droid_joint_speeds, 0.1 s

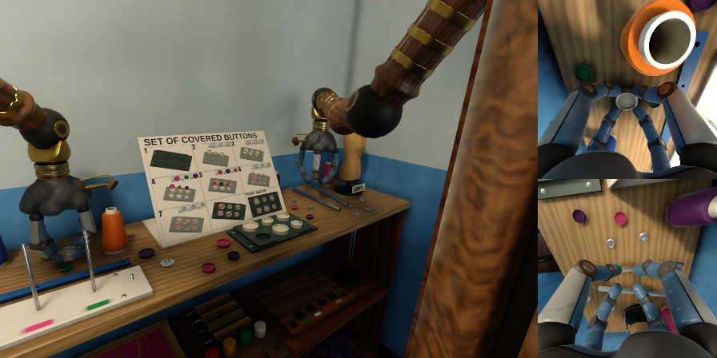R joints -21 29 48 77 -22 -97 15, 703 -350 98, 0 0 -100, 75 -66 0, 36, tips 0 -28 179, 28 0 179, 0 28 179, -28 0 179. L joints 57 69 -125 79 -108 53 -89, 629 416 23, 0 0 -100, -56 -83 0, 37, tips 0 27 180, 29 0 179, 0 -30 180, -28 0 179. Torso joints 617. Base. Camera -100 281 392, 84 -45 -29, -46 -89 4

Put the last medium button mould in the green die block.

[0.00, 0.00, 0.00, 0.00, 0.00, 0.00, 0.00, 0.81, 0.000, 0.000, 0.000, 0.000, 0.000, 0.000, 0.000, 0.000, 0.000, 0.000, 0.000, 0.000, 0.12, 0.15, -0.03, 0.33, -0.04, 0.07, 0.17, 0.89, 0.000, 0.000, 0.000, 0.000, 0.000, 0.000, 0.000, 0.000, 0.000, 0.000, 0.000, 0.000, 0.001, 0.000, 0.000, 0.00]
